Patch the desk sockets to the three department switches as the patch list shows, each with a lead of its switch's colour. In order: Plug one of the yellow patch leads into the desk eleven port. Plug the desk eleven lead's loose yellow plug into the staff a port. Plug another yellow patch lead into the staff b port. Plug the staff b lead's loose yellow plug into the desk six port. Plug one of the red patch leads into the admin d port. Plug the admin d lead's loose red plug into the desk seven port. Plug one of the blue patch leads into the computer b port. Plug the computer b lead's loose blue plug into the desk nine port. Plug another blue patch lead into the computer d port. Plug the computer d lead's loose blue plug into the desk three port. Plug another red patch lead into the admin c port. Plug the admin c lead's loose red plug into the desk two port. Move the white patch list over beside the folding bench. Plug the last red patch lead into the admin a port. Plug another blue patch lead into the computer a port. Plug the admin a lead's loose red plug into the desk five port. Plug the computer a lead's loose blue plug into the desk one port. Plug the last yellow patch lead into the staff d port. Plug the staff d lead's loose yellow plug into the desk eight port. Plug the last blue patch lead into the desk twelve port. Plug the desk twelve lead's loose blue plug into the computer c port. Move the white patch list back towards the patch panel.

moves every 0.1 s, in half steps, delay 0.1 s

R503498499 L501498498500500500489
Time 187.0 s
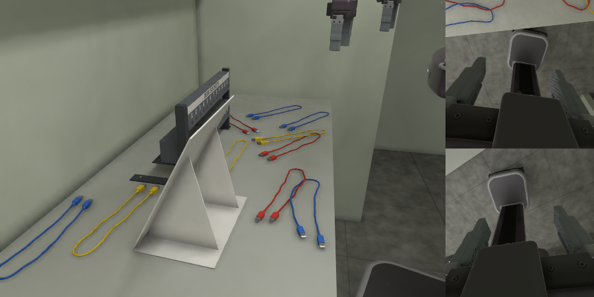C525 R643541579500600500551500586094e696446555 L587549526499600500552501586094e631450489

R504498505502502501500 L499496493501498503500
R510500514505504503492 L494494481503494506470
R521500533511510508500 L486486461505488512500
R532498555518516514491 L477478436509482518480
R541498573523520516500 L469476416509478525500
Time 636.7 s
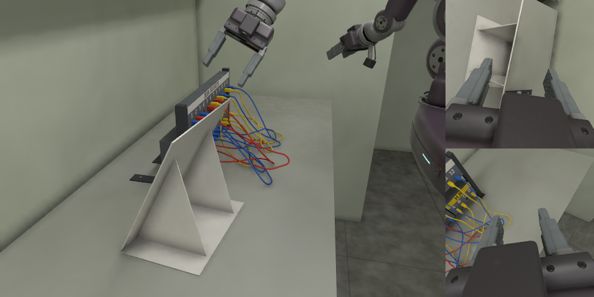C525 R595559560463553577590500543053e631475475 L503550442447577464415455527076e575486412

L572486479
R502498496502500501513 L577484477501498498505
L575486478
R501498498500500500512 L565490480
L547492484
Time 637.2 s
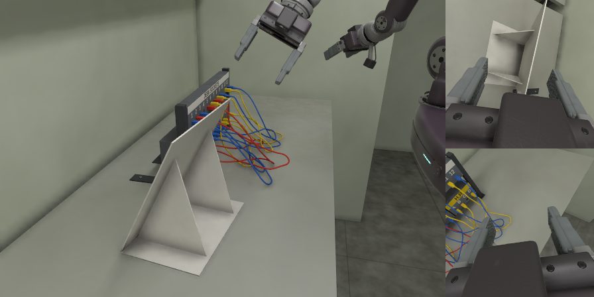C525 R595559560463552577590500543090e631475475 L521546437447577464416454527088e587476405

L531494489
L514498494
hold
hold
hold
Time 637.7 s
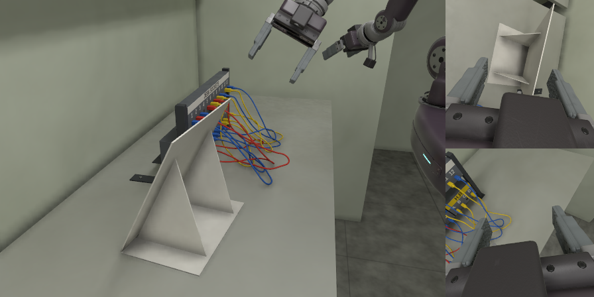C525 R595559561463552577590500543090e631475475 L526545436447577464415455527088e591474402

hold
L502498496
hold
hold
hold
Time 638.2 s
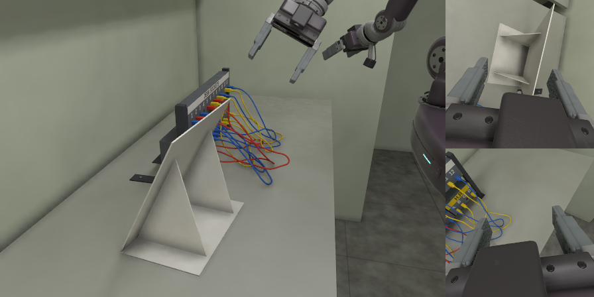C525 R595559561463552577590500543090e631475475 L526545436447577464415455527088e591474402

hold
hold
hold
hold
hold
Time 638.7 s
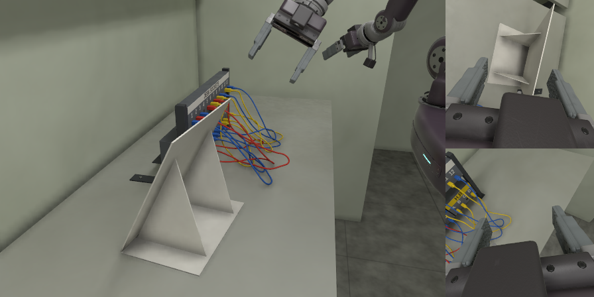C525 R595559561463552577590500543090e631475475 L526545436447577464415455527088e591474402

done
